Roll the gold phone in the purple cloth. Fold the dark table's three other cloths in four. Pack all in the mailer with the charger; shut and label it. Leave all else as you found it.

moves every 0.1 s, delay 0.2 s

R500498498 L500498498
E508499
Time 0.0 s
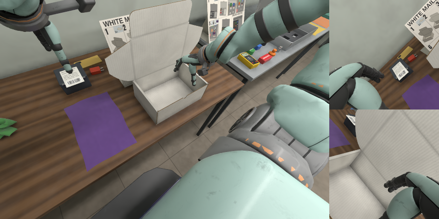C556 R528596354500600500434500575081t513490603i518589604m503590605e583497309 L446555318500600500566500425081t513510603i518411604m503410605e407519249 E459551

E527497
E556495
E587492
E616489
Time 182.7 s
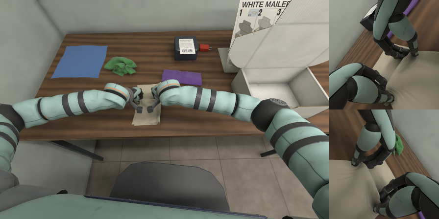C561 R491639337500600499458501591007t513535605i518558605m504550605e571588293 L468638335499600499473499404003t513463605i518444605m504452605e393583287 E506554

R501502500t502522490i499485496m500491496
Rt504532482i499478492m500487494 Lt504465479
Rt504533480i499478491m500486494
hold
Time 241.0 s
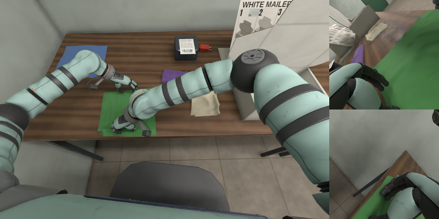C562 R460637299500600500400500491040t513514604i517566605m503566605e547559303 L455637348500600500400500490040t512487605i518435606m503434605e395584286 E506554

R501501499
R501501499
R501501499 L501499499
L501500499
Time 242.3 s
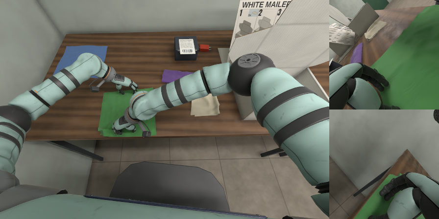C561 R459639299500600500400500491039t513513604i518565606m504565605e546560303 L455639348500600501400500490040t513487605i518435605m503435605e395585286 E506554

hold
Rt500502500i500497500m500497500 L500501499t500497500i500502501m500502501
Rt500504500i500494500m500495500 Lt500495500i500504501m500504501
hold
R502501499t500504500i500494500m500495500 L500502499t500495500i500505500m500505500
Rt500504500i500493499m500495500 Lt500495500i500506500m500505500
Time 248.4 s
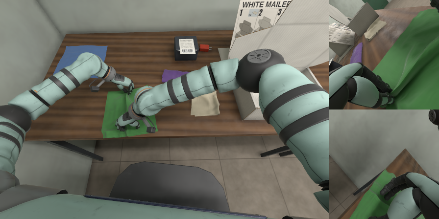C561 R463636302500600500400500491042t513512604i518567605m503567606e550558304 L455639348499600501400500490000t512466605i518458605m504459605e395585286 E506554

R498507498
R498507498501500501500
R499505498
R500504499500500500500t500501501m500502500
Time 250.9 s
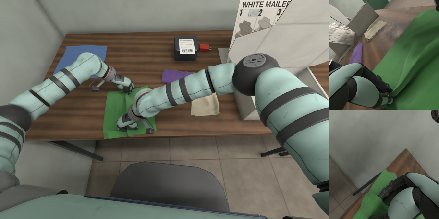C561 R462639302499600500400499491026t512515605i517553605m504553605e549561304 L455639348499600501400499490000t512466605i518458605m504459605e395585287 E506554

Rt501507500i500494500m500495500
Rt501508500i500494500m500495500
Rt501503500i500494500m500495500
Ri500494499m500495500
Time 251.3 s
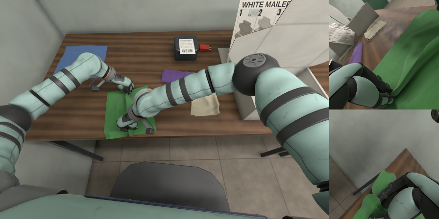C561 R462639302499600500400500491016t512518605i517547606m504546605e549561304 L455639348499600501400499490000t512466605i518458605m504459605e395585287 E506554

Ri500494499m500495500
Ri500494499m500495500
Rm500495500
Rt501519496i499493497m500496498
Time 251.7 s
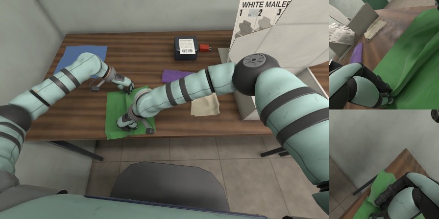C561 R462639302499600500400499491011t512518605i518541605m503542605e549561304 L455639348499600501400499490000t512466605i518458605m504459605e395585287 E506554

Rt503532489i498486493m501493495
Rt505540482i498480488m501491493
Rm501491494
hold
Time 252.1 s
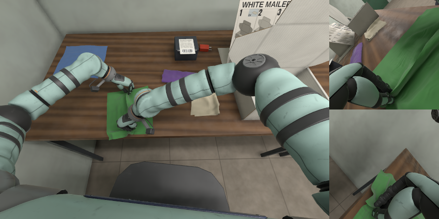C561 R462639302499600500400499491000t512528603i517537604m505538604e549561304 L455639348499600501400499490000t512466605i518458605m504459605e395585286 E506554

R501502499i497481488
Rt506532484i497480487m501489494
R501502499
Rt506532484m502488494
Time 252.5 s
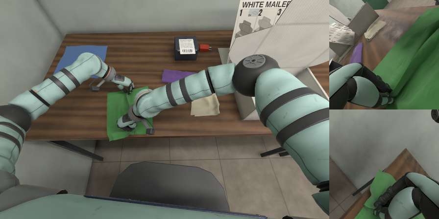C561 R462639302499600500400499491000t511529603i517535603m503538604e549561304 L455639348499600501400500490000t512466605i518458605m504459605e395585287 E506554

hold
Rt506532483
hold
R501502499t507533483
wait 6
R500499500 L500499500
R500496500500499500500 L500496500499499500500
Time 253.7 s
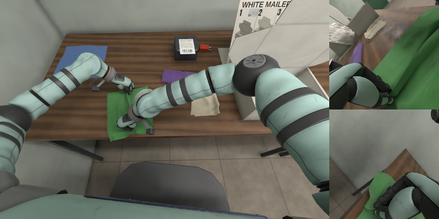C561 R462639302499600500400499491000t511530603i517535603m503538605e549561304 L455639348499600501400499490000t512466605i518458605m504459605e395585287 E506554

R499489501500498500500 L500489502499498500500
R498482501500498499500 L500483503
R498480501 L501481502500499500500
R498480503 L501480503500500500500
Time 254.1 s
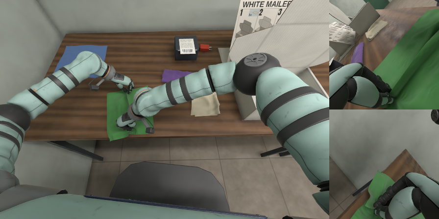C562 R461635302500600500401500489000t511531603i517535603m503538605e550558303 L455635349499600500401499488000t512466605i518458605m504459605e395583287 E506554

R497480504499501500500 L500480505500501500500
R496480505499502500500 L500481505500502500500
R497481505500503500500 L500481505500503500500
R496481505501503500500 L500481505500503500500
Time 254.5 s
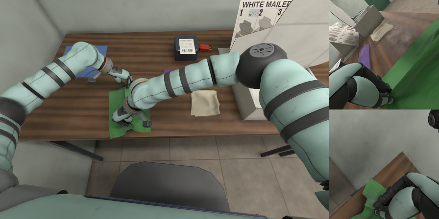C562 R460628304500600499401500489000t511531603i517535603m503538605e549553305 L454628351499600500401499489000t512466605i518458605m504459605e394579289 E506554

R496481505500503500500 L500481506500503500500
R496481505500503500500 L500481506500503500500
R495481506500503501500 L500481506500503500500
R495481506500503501500 L500481507500503500500
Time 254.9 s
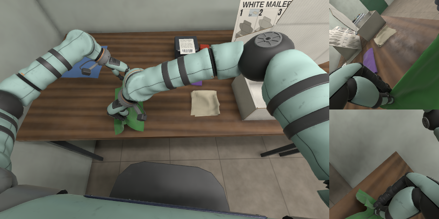C562 R458620307500600499400500494000t511531603i517535603m503538605e548548305 L454620354500600500400500494000t512466605i518458605m504459605e396575293 E506554

R495483506500503500500 L500481507500502500500
R495484506 L500483507500502500500
R496487504500502500500 L500487505500502500500
R498492502 L501491502
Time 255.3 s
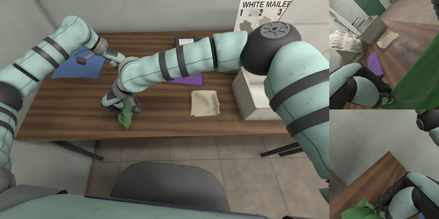C562 R455612310500600499400500498000t511531604i517535603m503538605e547544305 L454612357500600499400500498000t512466605i518458605m504459605e397571296 E506554

R499495501e497496499 L501495501
Re497499500
L501498498
hold
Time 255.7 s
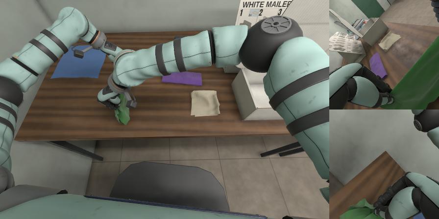C562 R454610312500600499400500499000t511531604i517535603m503538605e546542304 L454610359500600499400500499000t512466605i518458605m504459605e398570297 E506554

hold
hold
hold
hold
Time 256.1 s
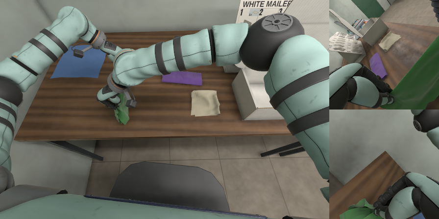C562 R454609312500600499400500499000t511531604i517535603m503538605e546542304 L454609359500600499400500499000t512466605i518458605m504459605e398570297 E506554

hold
hold
hold
hold
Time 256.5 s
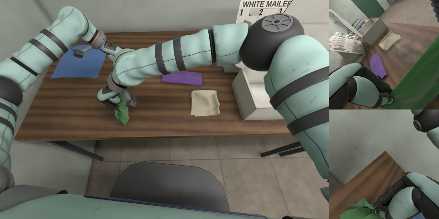C562 R454609312500600499400500499000t511531604i517535603m503538605e546542304 L454609359500600499400500499000t512466605i518458605m504459605e398570297 E506554

hold
R504500498 L503499499
R507501498501500500500 L506501499
R511503499 L511504498501501500500
R515506499 L515506498
R516508498 L516507499
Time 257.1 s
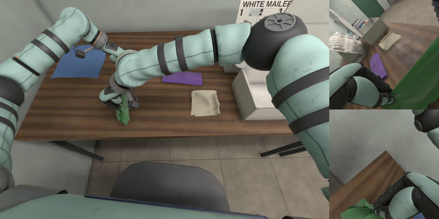C562 R456611312500600500400500499000t511531604i517535603m503538605e548542305 L456611359500600500400500500000t512466605i518458605m504459605e399571297 E506554

R516509498 L516508499
R516510499 L515510498
R515511499 L515511498501500500500
R515511499 L514511499
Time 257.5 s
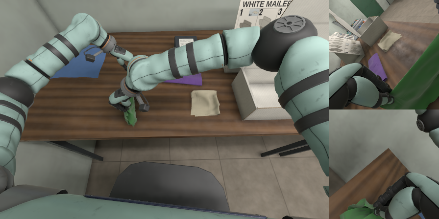C562 R463615311500600500400500499000t511531604i517535603m503538605e554544305 L463615359500600500400500500000t512466605i518458605m504459605e403574299 E506554

R514511498 L514511499
R514512499 L515511499
R515512499 L515512498
R515511499 L514511498
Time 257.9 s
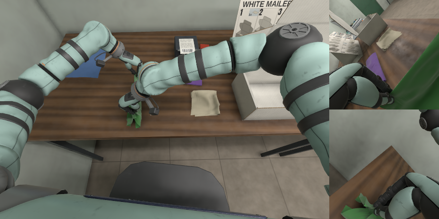C562 R469621312500600500400500499000t511531603i517535603m503538605e559547306 L469621359500600500400500500000t512466605i518458605m504459605e407577300 E506554

R515511498 L514510499
R515511498e509505499 L515510499
R515511499 L516511499
R515511499 L515511499
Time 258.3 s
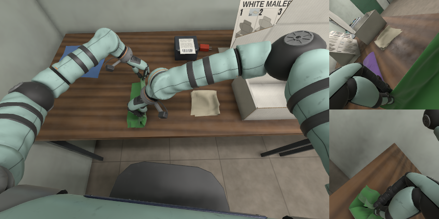C562 R475627312500600500400500499000t511531603i517535603m503538605e564550305 L475627359500600500400500500000t512466605i518458605m504459605e412580301 E506554

R515511498 L515510498
R515510498 L515510498
R515510499 L515510499
R515509499 L515509499
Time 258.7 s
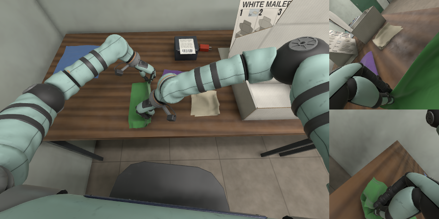C562 R482632312500600500400500499000t511531603i517535603m503538605e568553304 L481632359500600500400500500000t512466605i518458605m504459605e417583302 E506554

R514509498 L514507498
R511506499 L511505499
R507502499 L507502499
R503500498 L503500499
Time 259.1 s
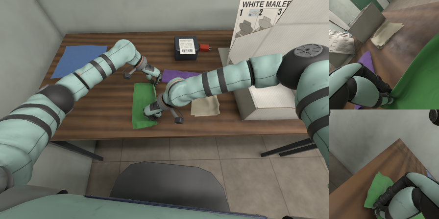C562 R487637312500600500400500499000t511531603i517535603m503538605e573556303 L487636359500600500400500500000t512466605i518458605m504459605e422585302 E506554

R501499498 L501499499
hold
hold
hold
hold
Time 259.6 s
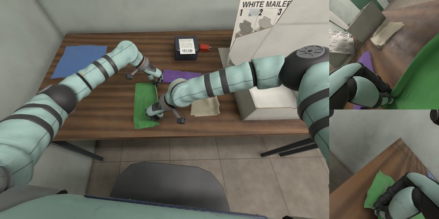C562 R488637312500600500400500499000t511531603i517536603m503538605e574556303 L488637359500600501400500500000t511466605i518458605m504459606e423585302 E506554

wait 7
R503499499t506529485i497484490m502490493 L502498498t506467481i496522487m500510493
R505499499t504515494i499499498m501502498 L504498497t503484492i499508496m500500498
R505499498t502497500i501516502m500515501 L504499497t501505498i499491499m499489499
R505498498t502490501i501521502m500517500 L504499498t501513500i499484501m499485501
R505498499t503487502i501522502m500517500 L504498498t501516500i499482500m499484500
R505499499t501490501i500513500m500510499 L504498498t501513501i499488500m500491500
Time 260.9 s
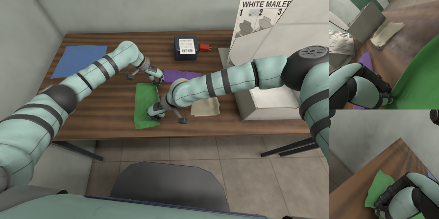C562 R490637312500600500400500499006t512530603i518547604m503549605e575556303 L489637358500600501400500500004t512468603i518452605m504451605e423585302 E506554

R505499498t500496500i500504500m500504500 L504498497t500505500i500496499
R506498498 L504498497i500501500
R505498498 L504498497t500499500m500501500
R504499499 L505498498
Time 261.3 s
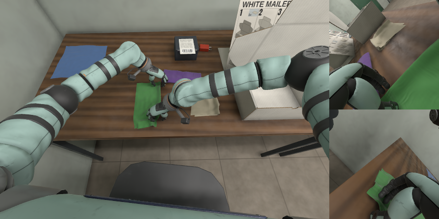C562 R492637312500600500400500499025t513521604i518559605m503558605e578556302 L491637358500600501400500500026t513480604i518441605m504442605e424586302 E506554

R503499499
hold
hold
hold
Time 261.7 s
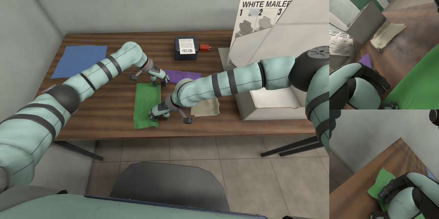C562 R494637312500600500400500499025t513520604i518558605m503558605e579556302 L492637357500600501400500500024t513479604i518443605m504443605e425586303 E506554

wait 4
R500492498t500494500i500506500m500506500 L501492498t500506500i500494500m500494500
R501484498t500493500i500508500m500508500 L501484498t500508500i500492500m500492500
R503476498501501500500 L501476499500499500500
R505472498500503500500 L499471499500497500500
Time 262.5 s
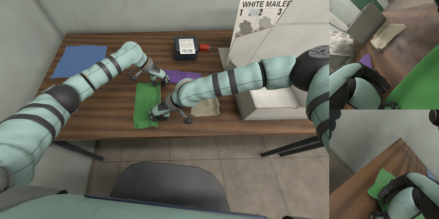C562 R494635312500600500400500499030t513518604i518561605m503561605e579553302 L492635357500600501400500500029t513481604i518440605m504440605e424584303 E506554

R505476501500508500500 L495474497500493500500
R503482503500512500500 L489480494500488500500
R503486505500514500500 L482484492499486500500
R503489508500515500500 L477486491499487500500
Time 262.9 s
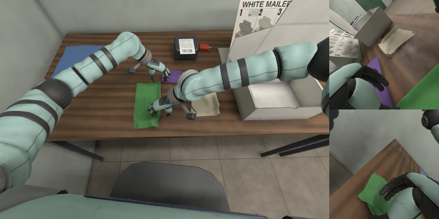C562 R495625313500600501400500508040t513514604i518566605m503566605e583546302 L491624357500600501400500492039t513487604i518435605m504435605e417580303 E506554

R502491510500515500500 L475490489500487500500
R501493510500514500500 L476492489500487500500
R501495509500514500500 L480494489499487500500
R500496508500514500500 L483497489499486500500
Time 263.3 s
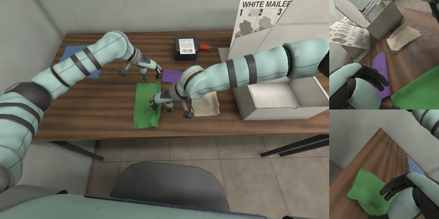C562 R497620318500600500406500533040t513514604i518566605m503566605e585546301 L480619352500600501405500469040t513487604i518435605m504435605e404578297 E506554

R500496508500514500500 L485498490500486500500
R499497508501514500500 L487498490500486500500
R499498509501514500500 L487499489500486500500
R499498509500514500500 L487499489500486500500
